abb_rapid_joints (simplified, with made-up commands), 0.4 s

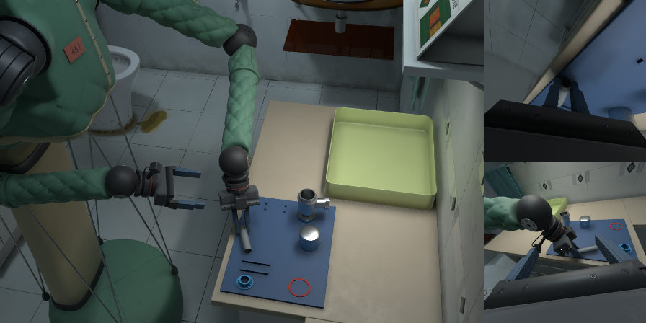R joints -37 -3 -7 141 -158 36 -30, 456 -115 966, 90 32 -31, 34 -94 0, 110. L joints 51 29 -92 109 -138 59 -161, 572 -97 805, 16 -39 -91, 92 39 0, 20. Torso joints 849. Camera 821 -1106 2050, -17 71 -69, 98 20 -3
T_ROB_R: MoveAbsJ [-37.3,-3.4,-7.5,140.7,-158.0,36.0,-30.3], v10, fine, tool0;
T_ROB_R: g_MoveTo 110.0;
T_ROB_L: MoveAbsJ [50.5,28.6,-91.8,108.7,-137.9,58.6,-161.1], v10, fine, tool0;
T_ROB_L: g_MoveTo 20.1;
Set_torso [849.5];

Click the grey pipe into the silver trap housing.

T_ROB_L: MoveAbsJ [49.8,30.0,-88.0,110.7,-134.1,58.9,-155.0], v80, fine, tool0;
T_ROB_L: g_MoveTo 0.0;
